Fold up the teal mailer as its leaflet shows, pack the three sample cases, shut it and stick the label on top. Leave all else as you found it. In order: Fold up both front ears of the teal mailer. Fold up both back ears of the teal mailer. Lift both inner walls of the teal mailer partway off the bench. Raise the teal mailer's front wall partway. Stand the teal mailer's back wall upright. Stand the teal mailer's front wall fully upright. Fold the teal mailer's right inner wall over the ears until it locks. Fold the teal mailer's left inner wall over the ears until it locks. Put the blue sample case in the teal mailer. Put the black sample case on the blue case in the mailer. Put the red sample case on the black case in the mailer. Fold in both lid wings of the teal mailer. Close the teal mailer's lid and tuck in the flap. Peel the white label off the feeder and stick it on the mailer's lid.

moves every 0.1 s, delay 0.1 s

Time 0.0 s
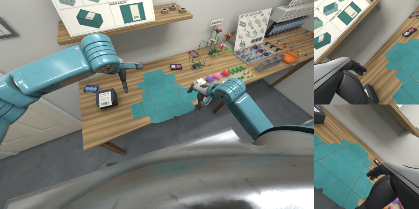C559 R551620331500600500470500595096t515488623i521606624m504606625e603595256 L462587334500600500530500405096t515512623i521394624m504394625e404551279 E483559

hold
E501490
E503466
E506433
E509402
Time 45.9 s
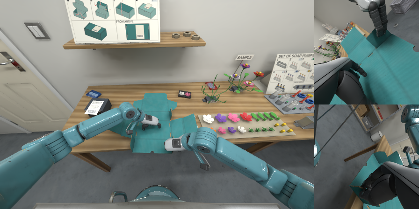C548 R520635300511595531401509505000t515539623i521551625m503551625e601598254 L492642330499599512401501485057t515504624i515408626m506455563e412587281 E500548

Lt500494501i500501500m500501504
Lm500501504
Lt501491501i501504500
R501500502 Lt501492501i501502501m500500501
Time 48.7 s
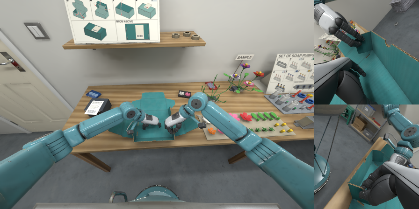C548 R520627319510599487401510496000t515539624i522550625m503551625e587590279 L492642331498599512401500484054t514501624i513406625m506457567e412587281 E500548

R500505515483501499500 Lt501494501i502505501m500499498
R500506514487500499500 Lt501496501i502504501m500499500
R500508514492500499500 Li503503501m500500501
R501509512 Lt502497500m500500503
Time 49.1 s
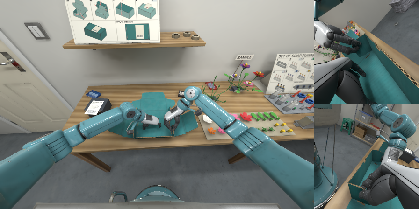C548 R520628323510594469401509495000t515539624i521549625m503551625e579586286 L492642331498599512401500484054t513500625i513406625m506456566e412587281 E500548

R501509511t505538478i497477488m502485491 Lt502494500i503505501
R501508508 Lt502491501i503509501m500500499
Lt502493501i503507501m500500497
R502506502 Lt502495501i503505501
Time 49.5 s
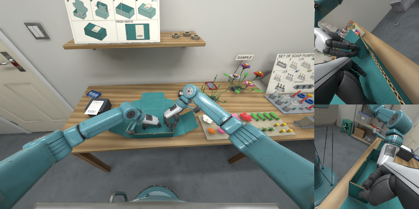C548 R520630326510594468401509495000t515539624i521549625m504551626e577585287 L492642331498599512401500484054t513500624i513406625m506456567e412587281 E500548

Lt502496501i502504501m501500500
Lt502497501i502503501m500500502
R499498502500500500500 Li502502501m500500503
Lm500500503
R500499503
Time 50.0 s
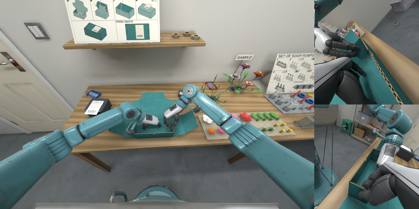C548 R519629326510594468401509495000t515539624i521549625m505552626e577585287 L492642331498599512401500484054t513501624i512406625m506456568e412587281 E500548

Lt502497500
R499497502
Ri497477487m501484490
hold
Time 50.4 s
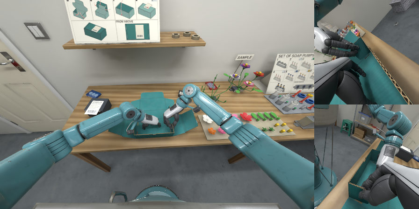C548 R519628326510594469401509495000t515538624i521549625m504552626e577585287 L492642331498599512401500484055t513501624i512406625m507456569e412587281 E500548

R500499502500500500500
Rt506537479i497479488
R500503502t502519493i498490496m501492496 Lt502498501m500500501
Rt500499500i500501500m501500500 Li503501500m500500502
R500502501m500501500
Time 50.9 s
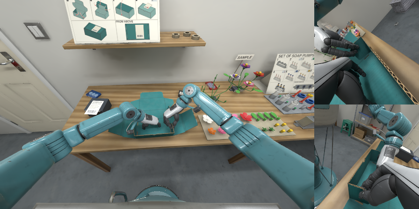C548 R519629326509595469400508494000t514537624i520549625m503552626e577585287 L492642331498599512401500484055t513501624i512406625m507456570e412587281 E500548

Rt500499500i501502500m500502500
Ri500502500m500502500 Lm500500501
Rt500498500i500503500m500504500
Rt500492500i500512500m500510500 Lt503499501
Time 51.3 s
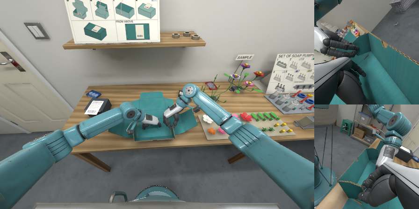C548 R519629326510595469401509495003t515535624i521552625m504554626e577585287 L492642331498599512401500484055t513501624i512406625m507456572e412587281 E500548

Rt500489500i500515500m500513499
Rt500493500 Lm500500501
hold
hold
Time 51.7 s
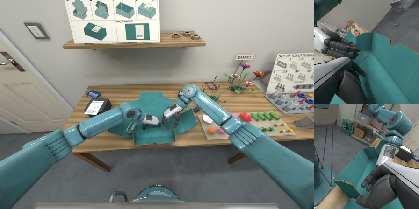C548 R519629326510595469401509495025t515526624i521566625m504567625e577585287 L492642331498599512401500484055t512501625i512406625m507456572e412587281 E500548

Lt503497500i503502501
R501503501 Li503503501m500500499
R502506502499500499500 Lm500500498
Rt500501500 Li503503501
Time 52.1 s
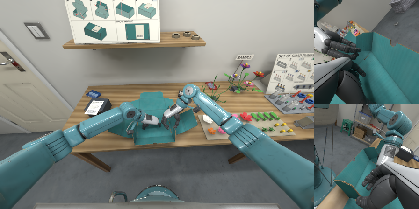C548 R520630326510594469401509495027t515526624i521567625m504568625e577585287 L492642331498599512401500484055t513501624i512406625m507456572e412587281 E500548

R500501503 Lt503498501i503502501
R500493505502500500500
R500483509505500500500 Lm500500501
R500477513507500500500 Li503501500
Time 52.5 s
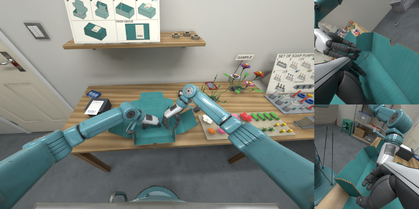C548 R520628327511595470401510495026t515526624i521567625m504568625e578584288 L492642331498599512401500484055t513501624i512406625m507456571e412587281 E500548

R500476514508500500500
R499479519509500500500 Li503502501
R499486528509500500500
R498495538508500500500 Li502501501
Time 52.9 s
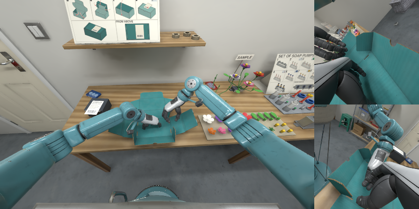C548 R520619335511598482401510496026t515526624i521567625m504568625e578580291 L492642331498599512401500484055t513501624i513406625m507456572e412587281 E500548

R497504546507500500500
R497508548507501500500 Lt503496501i503504501
R497509548507501500500 Lt503494501i503505501m500500498
R498508538506500500500 Li503506501m500500497
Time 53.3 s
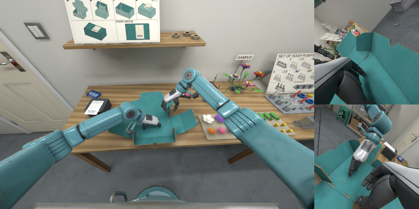C548 R519620353510599492401510498026t515527624i521567625m504568625e566570299 L492642331498599512401500484055t513501624i513406625m507456572e412587281 E500548

R498505521 Lt503493501m500500497
Lm500500497
Lm500500497
Lt503494501
